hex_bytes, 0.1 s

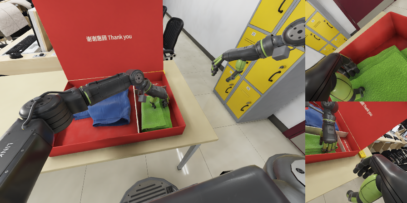R 287 299 404, -8 100 5, -77 -9 64, 44, tips 14 18 124, 21 77 125, 4 77 125, -13 77 122, -27 79 109. L 35 489 397, 3 100 1, -98 3 -18, 34, tips 15 -22 124, 21 -72 125, 4 -71 125, -12 -72 121, -27 -74 109. Base. Head -16 49. Camera 521, 0 75 66, 100 0 0

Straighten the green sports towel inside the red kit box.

80080080080080080089C8008008008008008008008008008008008008008008008008047FE7EB80D801A4680080080080080080080080080080082080080081F800800800800800800
